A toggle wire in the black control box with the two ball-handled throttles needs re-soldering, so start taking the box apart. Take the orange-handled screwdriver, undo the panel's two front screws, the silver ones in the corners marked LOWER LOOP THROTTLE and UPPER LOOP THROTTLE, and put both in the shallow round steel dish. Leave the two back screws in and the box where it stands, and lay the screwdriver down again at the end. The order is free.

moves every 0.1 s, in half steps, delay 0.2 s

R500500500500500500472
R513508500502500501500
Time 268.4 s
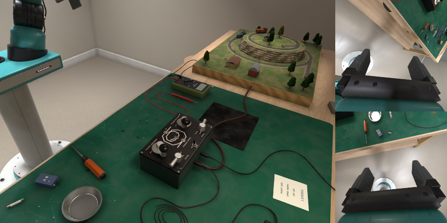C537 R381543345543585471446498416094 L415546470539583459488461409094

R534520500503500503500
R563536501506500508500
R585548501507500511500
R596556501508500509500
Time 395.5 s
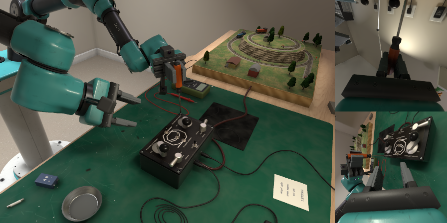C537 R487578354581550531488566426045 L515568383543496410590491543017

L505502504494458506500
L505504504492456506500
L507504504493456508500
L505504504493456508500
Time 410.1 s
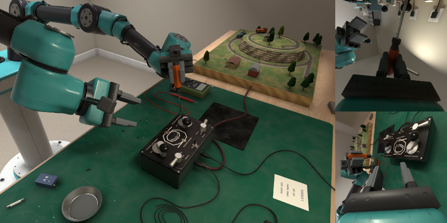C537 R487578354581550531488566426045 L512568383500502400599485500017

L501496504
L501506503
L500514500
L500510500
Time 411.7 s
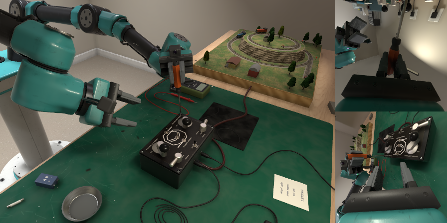C537 R487578354581550531488566426045 L513569383500502400599484500017

L501504498500494500500
L503502499497488501500
L505502497495476503500
L507502498494464505500
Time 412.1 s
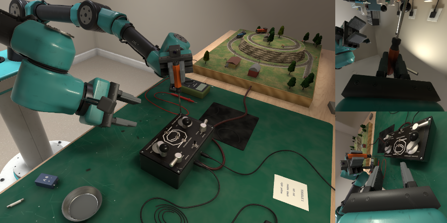C537 R487578354581550531488566426045 L513569383505501400599485505017

L506502500494458506500
L506502502492458506500
L506502502494458506500
L506502500494458506500
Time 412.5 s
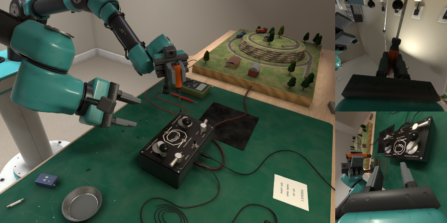C537 R487578354581550531488566426045 L514569383536496407593490536017

L508502502493458508500
L505504504493458508500
L505504504494458506500
L505504504494458506500
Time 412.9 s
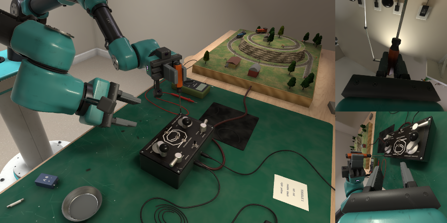C537 R487578354581550531488566426045 L515569384563494423577496563017

L505504504493456508500
L505504504493456508500
L505504506491452508500
L504504508491448510500
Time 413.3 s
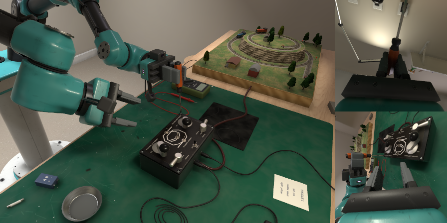C537 R487578354581550531488566426045 L516569385582494443557502582017

L504504508491446510500
L502504507491450508500
L502504507491456508500
L501500504494470506500
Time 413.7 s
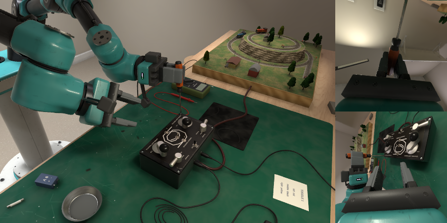C537 R487578354581550531488566426045 L517569387598497479521509597017

L497492503497486503500
L497488501500504500500
L499490497503522497500
L500494494506538494500
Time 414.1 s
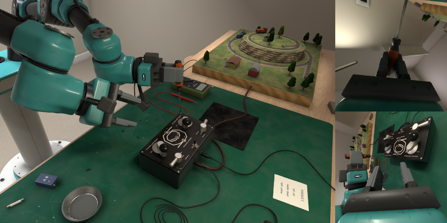C537 R487578354581550531488566426045 L517568387599499490510512599017

L498496493508548494500
L498498493509552492500
L498500493509550492500
L496502492508546494500
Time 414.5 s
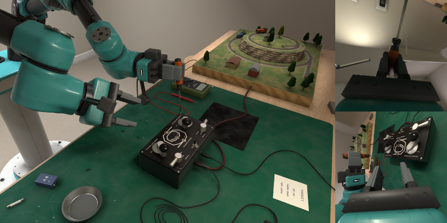C537 R487578354581550531488566426045 L516567386588495453547504588017

L495500494506542494500
L497500497506540494500
L495500496506540494500
L495498496506540494500
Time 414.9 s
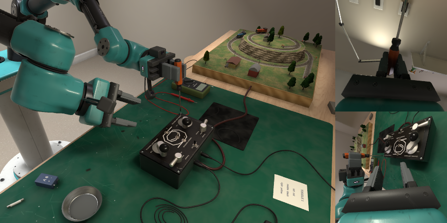C537 R487578354581550531488566426045 L516567385571495430570499571017

L495498496506540494500
L495500496504540493500
L495500496504542493500
L495500496504542493500
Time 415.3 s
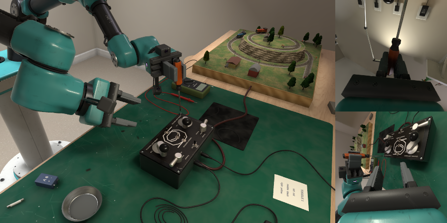C537 R487578354581550531488566426045 L514567384547496412588492548017

L494500498504542493500
L494502500506542494500
L496500501506542494500
L496502501504532495500
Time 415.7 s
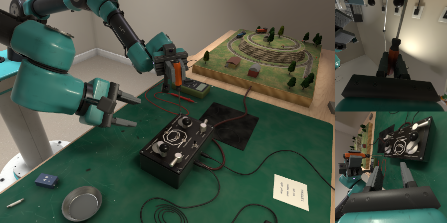C537 R487578354581550531488566426045 L513567383518500402598487518017

L497506503501522496500
L497506501
L500514500
L501508498
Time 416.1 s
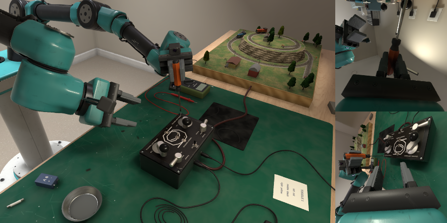C537 R487578354581550531488566426045 L513568383501502400599484500017

L500506500
hold
hold
L503504497499496502500
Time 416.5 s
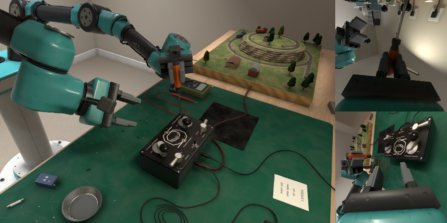C537 R487578354581550531488566426045 L512569383501501400599484500017

L503504497497488503500
L505502497495476503500
L507502498494464505500
L506502500494458506500
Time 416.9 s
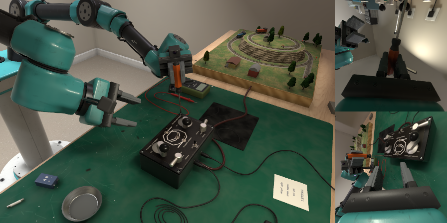C537 R487578354581550531488566426045 L513569383510499400598485510017

L506502500494458506500
L506502500494458506500
L506504502494456506500
L508504502494456506500
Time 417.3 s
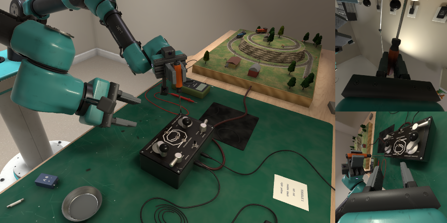C537 R487578354581550531488566426045 L515569383540496408591491540017

L506504502493458508500
L505504504493458508500
L505504504494458506500
L505504504493456508500
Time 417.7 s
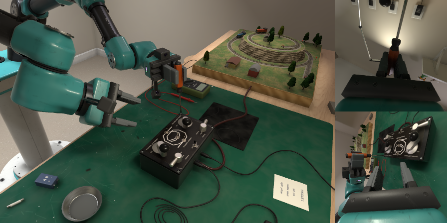C537 R487578354581550531488566426045 L516569384566494425575497566017

L503504505493456508500
L503504505493454508500
L505504506491448508500
L504504508491446508500
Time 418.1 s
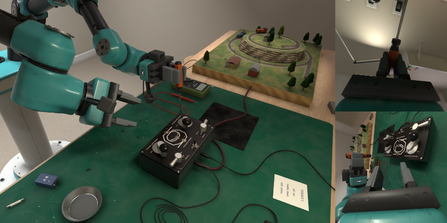C537 R487578354581550531488566426045 L517569386587494451549504587017

L502504507491450508500
L500504506491456508500
L499500504494468506500
L497492501
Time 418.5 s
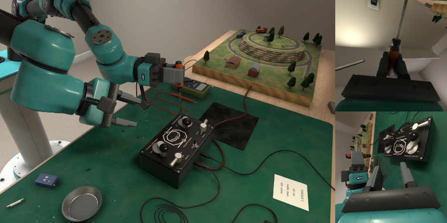C537 R487578354581550531488566426045 L517569387599498489511512599017

L498488499500504500500
L499490497503522497500
L499496496506538494500
L498498493509548492500
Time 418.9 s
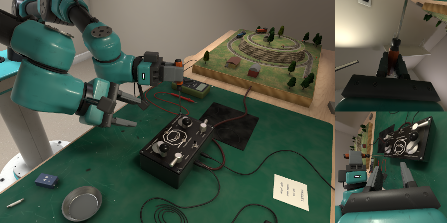C537 R487578354581550531488566426045 L517567387599497485516512598017

L497500491509552492500
L496500492508550494500
L497500495508546494500
L495500494508544494500
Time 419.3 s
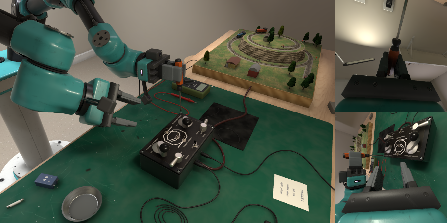C537 R487578354581550531488566426045 L516567385586494449551504586017

L497500497506542494500
L495500496506540494500
L495498496506540494500
L495498494506540494500
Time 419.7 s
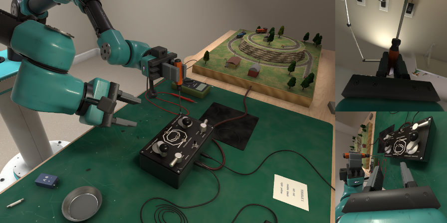C537 R487578354581550531488566426045 L515567384566495425575497566017

L495500496506540494500
L494500498504542493500
L494498498504542493500
L494502498504542493500
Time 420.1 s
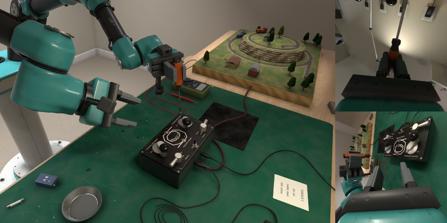C537 R487578354581550531488566426045 L514567383539497408591491540017

L494502498504542493500
L496502501504540493500
L496500501504532495500
L497504503503522497500
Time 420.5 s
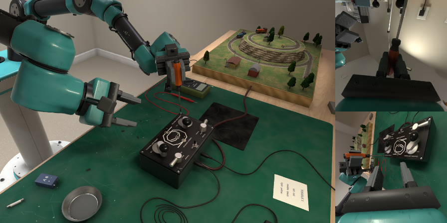C537 R487578354581550531488566426045 L513567383510500401598486510017

L497508501
L500514500
hold
L500508500
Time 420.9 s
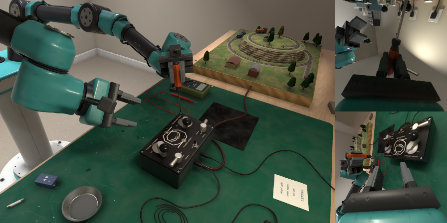C537 R487578354581550531488566426045 L513569383501502400599484500017

hold
hold
hold
hold
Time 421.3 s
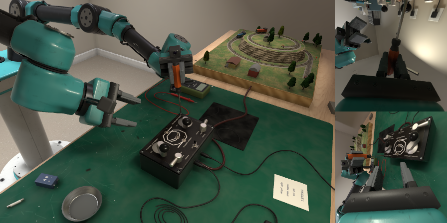C537 R487578354581550531488566426045 L513569383500501400599484500017

L503504499499496502500
L503502497499488502500
L505502497497474503500
L507500498494464505500
L506502500494460506500
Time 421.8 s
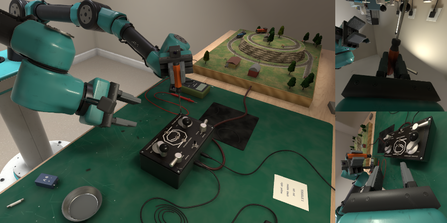C537 R487578354581550531488566426045 L513569383507500400599485507017

L506502502494458506500
L506502502494456506500
L506502502494456506500
L508502502493458508500
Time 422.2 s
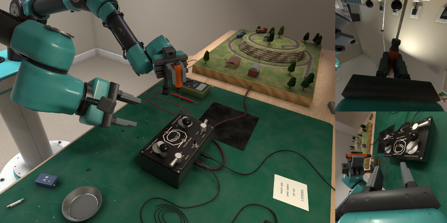C537 R487578354581550531488566426045 L514569383536496407593490536017

L506502502493458508500
L505502504494456506500
L505502504494456506500
L505502504493456508500
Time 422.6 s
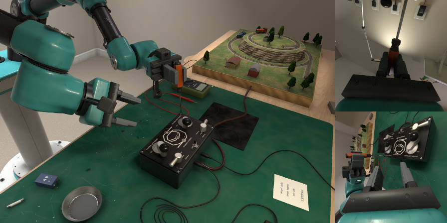C537 R487578354581550531488566426045 L516569384563494423577496563017

L505502504493456508500
L505502506491454508500
L502502507491450508500
L502502507491446508500
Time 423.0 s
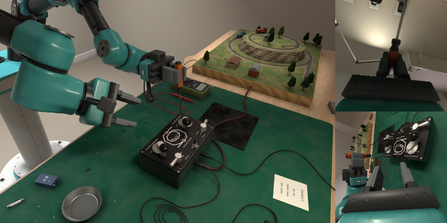C537 R487578354581550531488566426045 L517569386587494451549504587017

L502504507491450508500
L502504507494456506500
L501500504494468506500
L497492501
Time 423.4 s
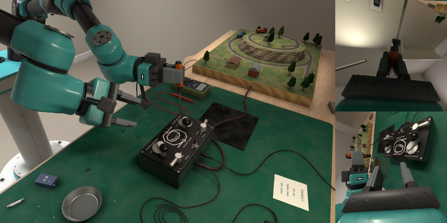C537 R487578354581550531488566426045 L517569387598497482518511598017

L496486499500504500500
L499488497503522497500
L501496496506538494500
L500498494509548492500
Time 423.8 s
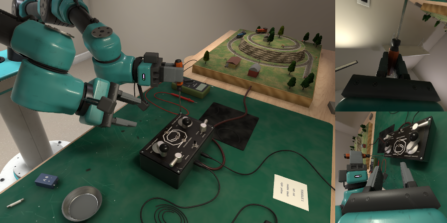C537 R487578354581550531488566426045 L517568387599498488512512599017

L496498492509552492500
L495500494508550494500
L495502494508546494500
L496500492506544494500
